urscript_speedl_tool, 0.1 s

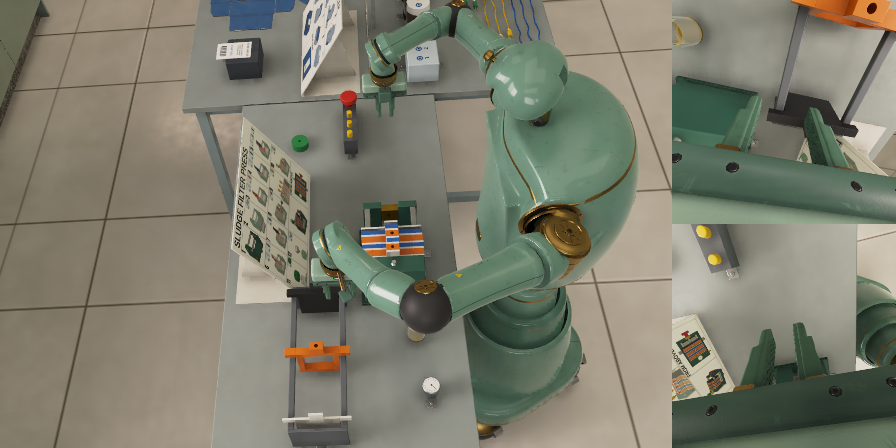R 33 1344 1315, 1 100 1, 100 -1 2, 20. L -92 1390 792, 0 100 1, -100 0 -1, 46. Base. Camera 1584, -6 81 58, 100 7 0

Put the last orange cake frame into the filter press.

speedl(in_tool([0.000, 0.000, 0.000, 0.00, 0.00, 0.00]), a=5) # right
rq_move(208) # right
speedl(in_tool([0.233, 0.141, 0.029, 0.00, 0.00, 0.00]), a=5) # left
rq_move(149) # left
set_base([0.000, 0.000, 0.00])
